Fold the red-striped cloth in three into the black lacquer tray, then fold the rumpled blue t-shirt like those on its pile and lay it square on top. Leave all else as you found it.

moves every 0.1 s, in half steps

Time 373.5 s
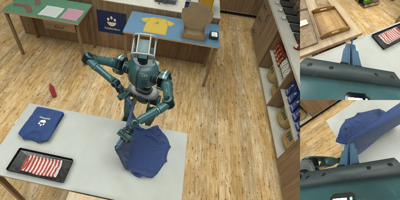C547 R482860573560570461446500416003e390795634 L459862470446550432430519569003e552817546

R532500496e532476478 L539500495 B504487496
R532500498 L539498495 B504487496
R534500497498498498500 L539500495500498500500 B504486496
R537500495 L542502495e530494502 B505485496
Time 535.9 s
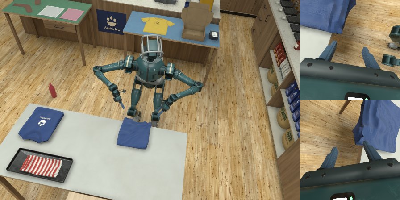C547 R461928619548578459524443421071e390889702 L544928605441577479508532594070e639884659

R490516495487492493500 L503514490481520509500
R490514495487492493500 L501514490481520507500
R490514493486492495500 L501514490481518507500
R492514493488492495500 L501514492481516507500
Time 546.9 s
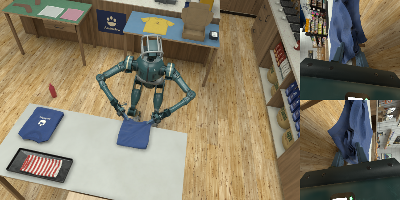C547 R474944592565537434526407473031e399904690 L519946584416538462534593516030e624904648

R500500502 L500498502
hold
hold
R500500500500500500495 L500500500500500500496
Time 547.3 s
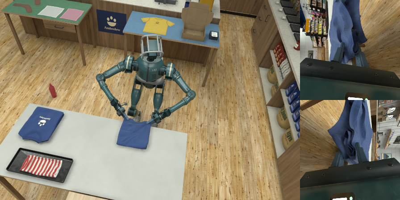C547 R474944593565537434526407473031e399904690 L519945584416538462534593516030e625904648

hold
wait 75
R502498500500500500495 L500500500500500500494
hold
hold
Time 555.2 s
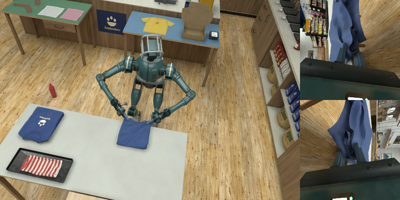C547 R474943593565537434526407473026e399903690 L519945584416538462534593516021e625904648

R500502502
hold
hold
hold
hold
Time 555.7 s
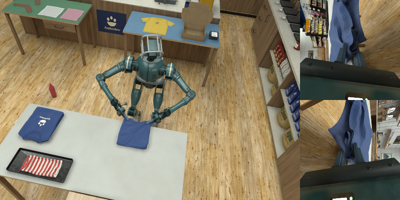C547 R474944593565537434526407473021e399903690 L519945584416537462534593516021e625904648

R500500500500500500494 L502500500500500500495
hold
hold
L500500500
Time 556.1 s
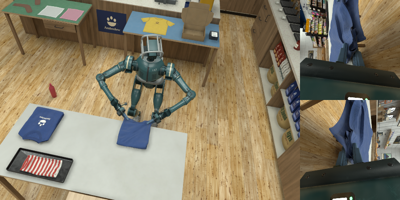C547 R474943593565537434526407473015e399903690 L519945584415537462534593515016e625904648

R500500500500500500495 L500500500500500500494
R500498500
hold
hold
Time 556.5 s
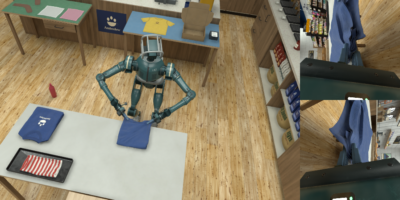C547 R474943593565537434526407474011e399903690 L519945584415537462534593515011e625904648

R500500500500500500497 L500502500500500500497
L500502500500500500497
L502504502502500498500
hold
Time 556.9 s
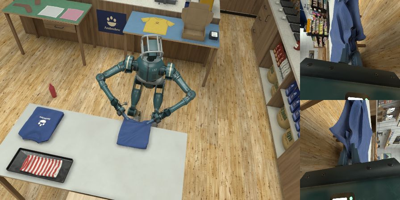C547 R474943593565537434526407474009e399903690 L519945584415537462534593515009e625904648

R498500500502500500497 L502504500500500498497
R498500500502500500506 L500504500500500500506
R500502500500500500490 L500504500502500500490
hold
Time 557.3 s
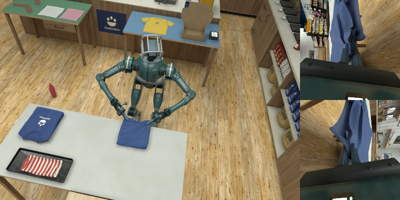C547 R474943593565537434526407473008e399903690 L519945584415537461533593515009e625904648

hold
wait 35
L502504500
R498500498502500500500 L502502500502500498500
R498496498504500500500 L502500500504500498500
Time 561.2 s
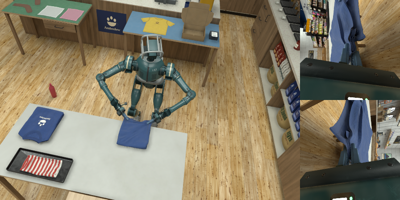C547 R474943593565537434526407473007e399903690 L519944584415537462534593516007e625904648

R500492500506500498500 L502496500506500500500
R500488500506502496500 L500490500508498501500
R500484498508502495500 L500484500510498501500e501470490
R498480498509502493500 L500480500512498503500
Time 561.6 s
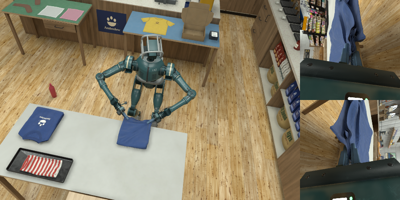C547 R474940593566539436523408467007e398900689 L519942584416539463533592522007e625900646

R498478498511502493500 L500476498514498503500
R500476498513502493500 L498474498514498503500
R500476498513502491500 L498472500514498503500
R500476498513504491500 L498476500516498503500
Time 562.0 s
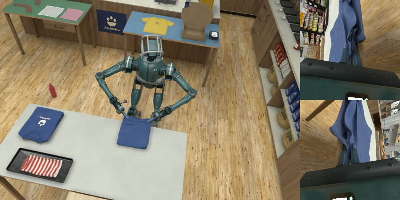C547 R474935592567541438516410459007e398897688 L519936584415541466530590533007e625895645

R498476498513504491500 L500474498516498503500
R500476498513502493500 L500474498514498503500
R498476498513502493500 L500476498514498503500
R498474498513502493500 L498476498514498501500
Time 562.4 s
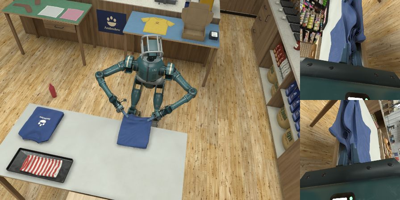C547 R474930592568543441511414450007e398894688 L519931583415543470528586543007e625892645

R500476498515502493500 L498474498516498501500
R500474498515502493500 L498472498516498501500
R500474496517502493500 L500472496516498501500
R498472494517502493500 L500472496518498501500
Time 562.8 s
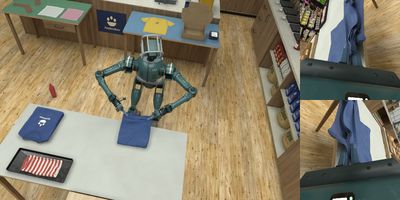C547 R474924591570546445506420440007e398890686 L519925583415546474527580553007e624888643

R498470494517502493500 L498470496518498501500
R498470496517502493500 L498470496518498501500
R498468496517502493500 L500468496518498501500
R498468494517502493500 L500468496518498499500
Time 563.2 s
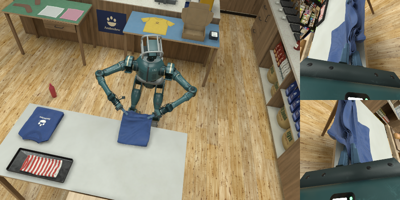C547 R473917590571549450502428431007e399887684 L519918582415549479526572564007e623885642

R498466494517502493500 L498468494520498500500
R500468496517502491500 L498468494520498502500
R498468494517502491500 L498466494518498501500
R498466494519502493500e507492492 L498466496518498501500e488476493
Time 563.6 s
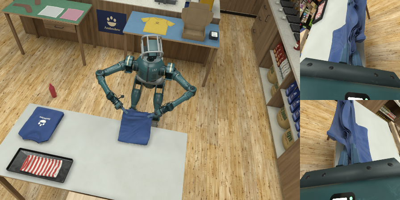C547 R473911589573551455497436423007e400884682 L518912581415551484525564573007e620881640

R500464496517502493500 L498466496518498501500
R500466496517502493500 L500466496518498499500
R500466494517502493500e509468489 L500466496518498499500e492490497
R500466494517502493500 L498466496518498501500e487484493
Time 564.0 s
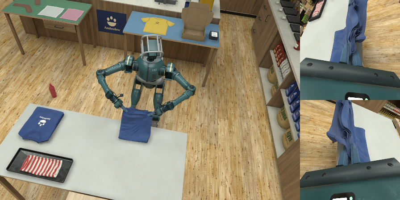C547 R473904588575553461493447416007e402880679 L518905580416553490524553581007e618877639

R498466496517504493500 L500466494518498499500
R498466496516504495500 L498464496518498497500
R498460496518502495500 L498460496518496497500
R498456496518502495500 L500458496518496497500
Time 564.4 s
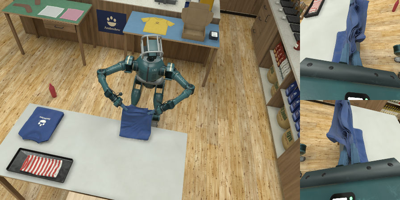C547 R473894587577555467489460409007e405875676 L518896578417555496522540589007e614872637

R500456496520502496500 L498456496520498498500
R498454494520504496500 L498454496520498498500
R500454494520504496500 L498452496520498498500
R500452496518504495500 L500452496520496498500
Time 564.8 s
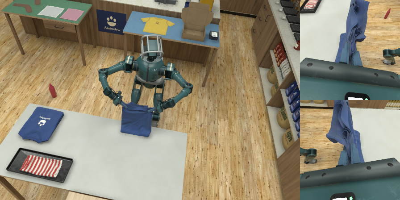C547 R473884586578557473486474404007e410870672 L518885577418557503522526594007e609867635

R498454496518502495500 L500454496520496498500
R498456496518502495500 L498456496518498497500
R500458496518502495500 L498458496518498497500
R500458496518504495500 L498460496516498497500
